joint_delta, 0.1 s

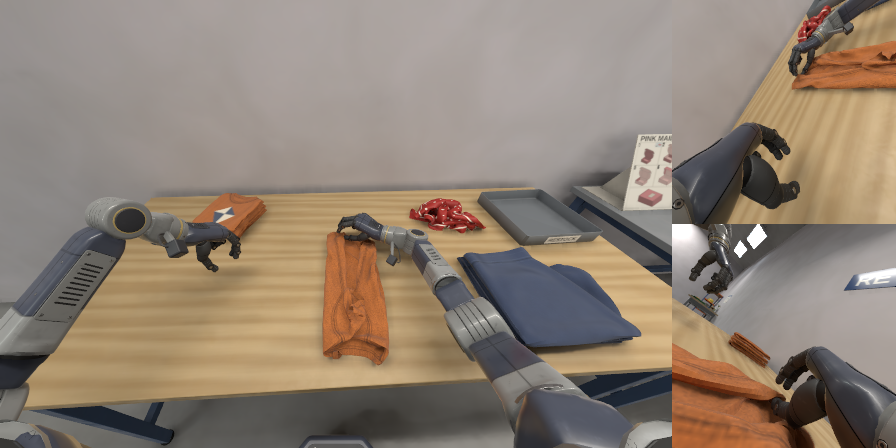R joints 12 57 -38 23 129 -63 -106, 694 -27 857, 33 71 -62, 26 56 79, 19, tips 15 30 124, 23 64 125, 6 64 126, -10 40 66, -21 39 59. L joints 68 68 -66 97 79 -79 -15, 499 288 943, 0 0 -100, -81 58 0, 39, tips 15 -20 125, 23 -74 125, 6 -74 125, -10 -40 66, -22 -39 60. Torso joints 516. Base. Head 0 40. Camera 119 1 1387, 76 0 -65, 0 -100 0

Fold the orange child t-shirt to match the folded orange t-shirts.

R529488482562477523546513t500492500i500508500m500508499r500500500l500500500 L500500500501500500500501t500500500i500500500m500500500r500500500l500499499 B500500500
